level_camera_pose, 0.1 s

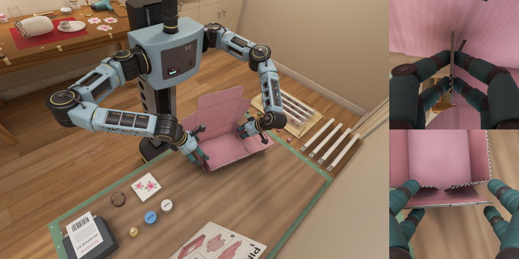R 52 630 413, 50 84 21, 38 0 -93, 77, tips 19 -47 132, 19 46 131, -19 46 131, -19 -46 131. L 277 727 598, -34 85 41, -77 -1 -63, 0, tips 18 4 130, 19 -8 131, -19 -9 131, -19 3 129. Base. Camera 782, 5 77 64, 100 -6 0
R513658353550584521538500407077t500500500i500500500m500500500r500500500 L569682400466585541423499437000t500500500i500500500m500500500r500500500 B500500500

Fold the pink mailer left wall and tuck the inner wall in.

R526656357545586522544500410087t500495500i500505500m500504500r500491499 L569683399467586540423500436000t500473481i500540466m501536476r501464467
